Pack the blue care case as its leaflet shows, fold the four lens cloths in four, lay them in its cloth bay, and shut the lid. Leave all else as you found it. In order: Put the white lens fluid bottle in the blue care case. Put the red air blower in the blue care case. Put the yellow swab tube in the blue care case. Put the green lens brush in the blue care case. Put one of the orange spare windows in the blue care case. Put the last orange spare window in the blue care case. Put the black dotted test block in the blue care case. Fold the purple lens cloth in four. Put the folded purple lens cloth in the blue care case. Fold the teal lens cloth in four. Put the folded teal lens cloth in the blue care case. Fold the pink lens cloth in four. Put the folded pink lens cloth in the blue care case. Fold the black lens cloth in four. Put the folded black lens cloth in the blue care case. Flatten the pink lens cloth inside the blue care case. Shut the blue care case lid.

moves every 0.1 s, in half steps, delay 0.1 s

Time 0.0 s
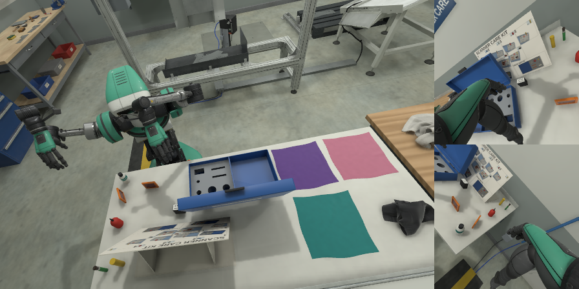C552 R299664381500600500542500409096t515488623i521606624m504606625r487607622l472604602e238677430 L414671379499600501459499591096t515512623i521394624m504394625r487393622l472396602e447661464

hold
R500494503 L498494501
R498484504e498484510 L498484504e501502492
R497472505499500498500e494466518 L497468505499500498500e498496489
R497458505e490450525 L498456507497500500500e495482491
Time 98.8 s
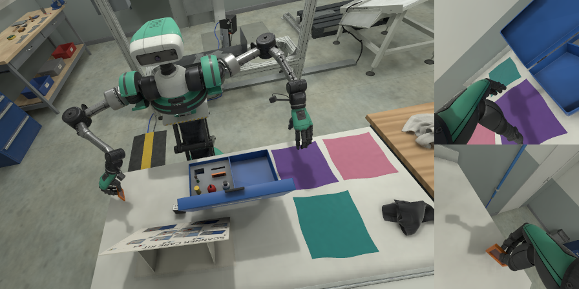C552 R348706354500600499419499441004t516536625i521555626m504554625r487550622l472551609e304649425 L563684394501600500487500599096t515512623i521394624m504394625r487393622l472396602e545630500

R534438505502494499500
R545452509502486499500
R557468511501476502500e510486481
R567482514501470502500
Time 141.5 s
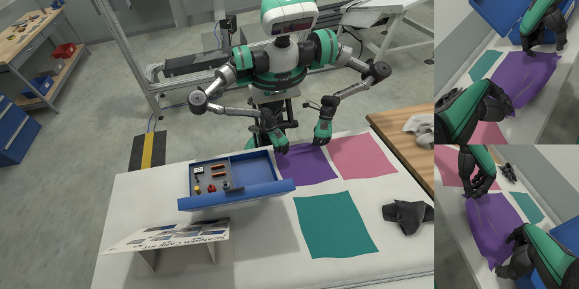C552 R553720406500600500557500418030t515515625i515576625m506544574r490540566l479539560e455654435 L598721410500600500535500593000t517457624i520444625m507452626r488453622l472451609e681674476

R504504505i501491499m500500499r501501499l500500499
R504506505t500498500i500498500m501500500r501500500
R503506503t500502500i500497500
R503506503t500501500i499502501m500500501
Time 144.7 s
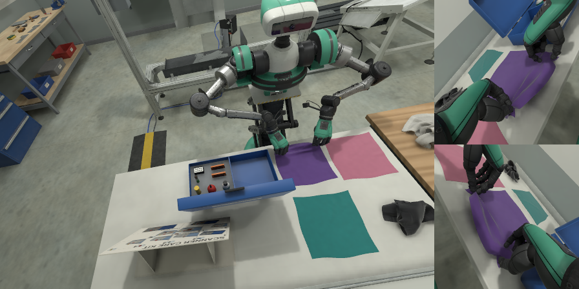C552 R554726406500600499557499418009t515530625i515564626m506543574r491540566l479539559e457657435 L598721410500600500535500593000t517457624i520444625m507452626r488453622l472451609e681674476

Rt501505500i501492500
Rt500505500i501492500
Rt500505500i501491499
Rt500505500i502490499
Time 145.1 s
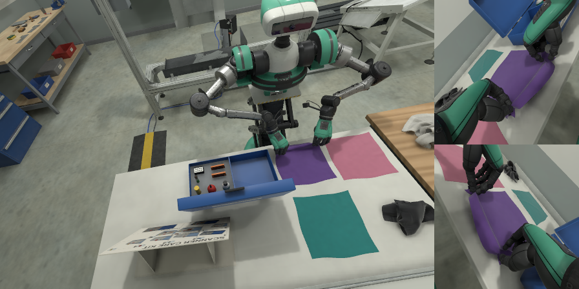C552 R555726406501600499557499418000t515535625i516557627m506543574r491540566l479539559e457657435 L598721410499600500535500593000t517457624i520444625m507452626r488453622l472451609e681674476

Rt500505500i501491498
Rt500506500i501493498
Rt500506500
Rt500508499
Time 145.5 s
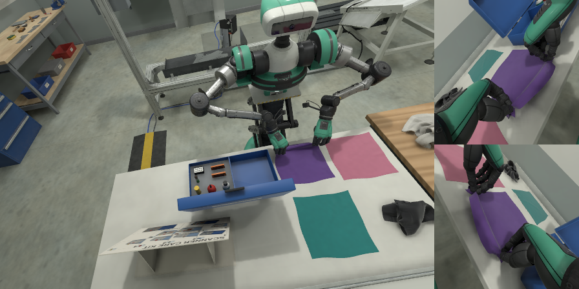C552 R554726407500600500557499418000t514539626i517549625m506543574r491540566l479539559e457657435 L598721410500600500536500593000t517457624i520444625m507452626r488453622l472451609e681674476

hold
Rt502511496i502491496m500500499r500500499
Rt502518493i503483493m500500497r500500497l500500498
Rt503524489i504478489l501500497
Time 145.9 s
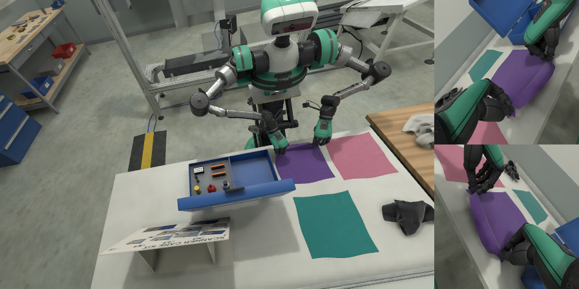C552 R554726407500600500557500418000t514539626i518548624m506544573r491540565l479539559e457657435 L598721410500600500535500593000t517457624i520444625m507452626r488453622l472451609e681674476

Rt503525490m500500497r500500497
R499506498498500501500m500500497r500500497l501501497
Rm500500497
Rm500500497r500500497l500500498
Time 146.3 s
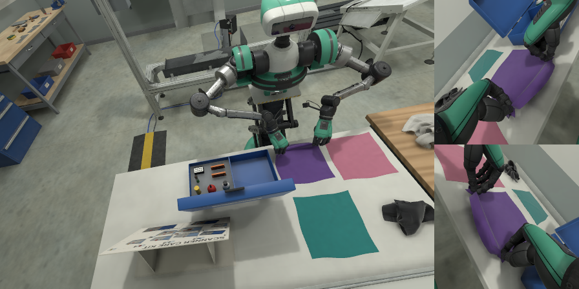C552 R555726407500600499557499418000t512540625i518547624m506544569r491540561l479540555e457657434 L598721410499600500535500593000t517457624i520444625m507452626r488453622l472451609e681674476

Rm500500497r499500497l500500498
Rm500500497l500500498
Rm500500497r500501498l500501498
Rm500500497r500501498
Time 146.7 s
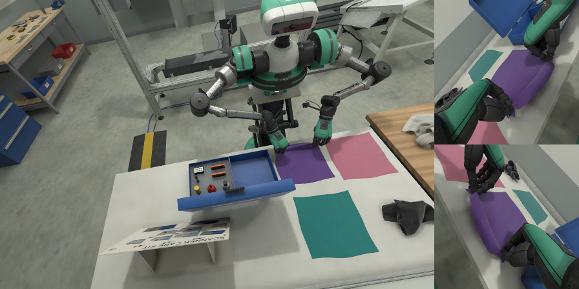C552 R555726407500600499557499418000t512540625i518547624m506544565r490540558l479540553e457657434 L598721410499600500535500593000t517457624i520444625m507452626r488453622l472451609e681674476

Rm500501498l500501499
Rr500501499l500501499
Rm500501499
Rr500502499
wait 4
R499498496 L500496497
R498490491 L500492494
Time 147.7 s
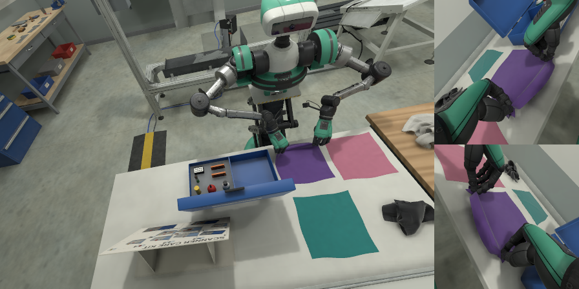C552 R555726407500600499557499418000t512540625i518547624m506545563r490542556l478542551e457657434 L598721410499600500535500593000t517457624i520444625m507452626r488453622l472451609e681674476

R498480489 L501490492
R499474490 L499490493
R501472492 L500488494
R502472490i504480490r499501500 L500488494
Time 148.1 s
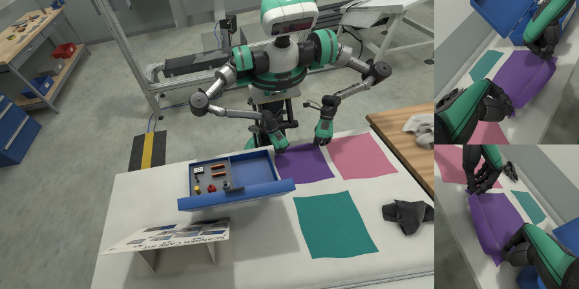C552 R554723404500600499557499418000t512540625i518547624m506545563r490542556l478542551e457655434 L598719408500600500536500593000t517457624i520444625m507452626r488453622l472451609e681673475

R502474490 L501488492
R501474489i504480490e502482496 L501490492
R499474490502500499500t503503500i499502501m500500502r500499501l500500501 L501490492
R501476492t503502500m500499506r500498504l501499504 L500490494
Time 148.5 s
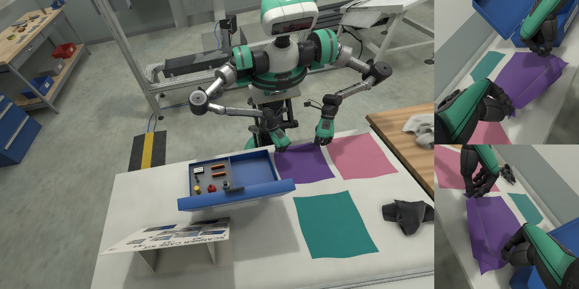C552 R554717402500600499557499418000t512540625i517548625m506545563r490543556l478542551e456652434 L598717407499600500535500593000t517457624i520444625m507452626r488453622l472451609e680673474

R500484494t503507498i500498499m500499507r500498506l501498505 L500492497
Rt503509497i501494498m500500501r500500501l501500501
Rt503507498i501495499m500500499r500501500l500500499
Rt502506498m500500499r500500499l500500499
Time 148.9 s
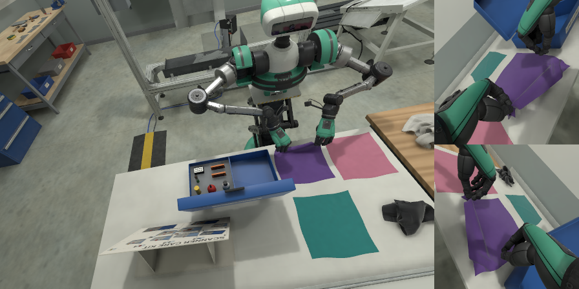C552 R554715401500600500557500418000t513541625i517551626m506544568r490542560l479540555e456651434 L599716406500600500535500593000t517457624i520444625m507452626r488453622l472451609e680673473

Rt502504498i501496499m500500501r500499501l500499501
Rt501503499i500499500m500500503r500499502l501499502
Rt502503499i500501500m500499504r500499503l501499503
Rt502505498i501499499r500500503
